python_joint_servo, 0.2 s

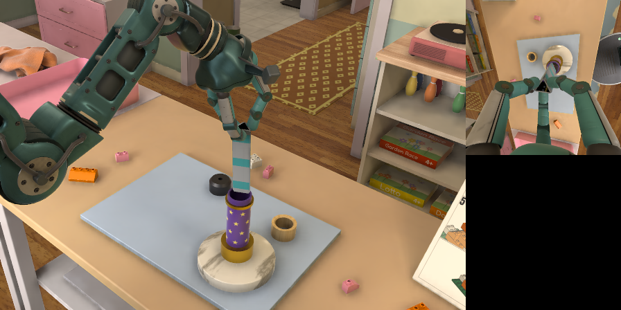R joints 28 17 114 -23 -79 -160, 449 -272 1086, 16 -22 -96, -56 78 -27, 15, tips 0 -16 152, 14 8 152, -13 8 152. Torso joints 819. Camera -255 -464 1519, 80 23 -56, 30 -95 3
arm.servo_j([0.484, 0.294, 1.982, -0.395, -1.381, -2.791])
arm.gripper.move(0.015)
arm.move_thumb(0.000, -0.016, 0.152)
arm.move_index(0.014, 0.008, 0.152)
arm.move_middle(-0.013, 0.008, 0.152)
torso.move(0.819)

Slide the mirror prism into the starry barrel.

arm.servo_j([0.497, 0.316, 1.948, -0.371, -1.399, -2.798])
arm.gripper.move(0.000)
arm.move_thumb(0.000, -0.007, 0.148)
arm.move_index(0.003, 0.001, 0.146)
arm.move_middle(-0.002, 0.001, 0.146)
